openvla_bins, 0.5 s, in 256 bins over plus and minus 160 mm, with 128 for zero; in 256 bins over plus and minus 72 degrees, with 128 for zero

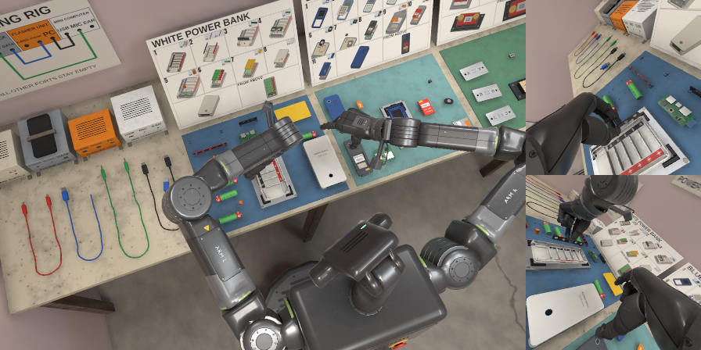R 214 -110 1286, -21 20 96, -84 -54 -7, 60, tips 15 -4 125, 15 98 126, 6 44 74, -10 40 66, -21 39 60. L -29 -24 1306, 11 30 95, 96 -29 -1, 0, tips 15 -42 124, 24 -54 125, 6 -54 125, -10 -43 56, -22 -41 51. Base. Camera 1279, -1 -33 -94

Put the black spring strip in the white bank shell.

128 128 128 128 128 128 160 128 128 128 128 128 128 128 128 128 128 128 128 128 128 128 131 131 129 128 127 123 0 128 128 128 128 128 128 128 128 128 128 128 128 128 128 128 128 128 128
